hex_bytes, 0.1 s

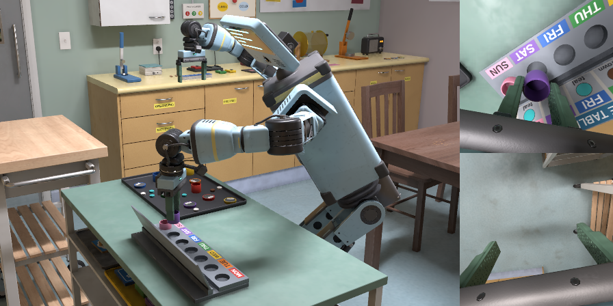R -164 367 2291, -1 100 0, -80 -1 -60, 110. L -162 611 1403, -1 100 0, -24 0 -97, 35. Base. Camera 702, 0 29 96, 100 0 0

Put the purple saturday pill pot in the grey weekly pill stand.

8008008008008008000007FE80F866800800800B81800800800
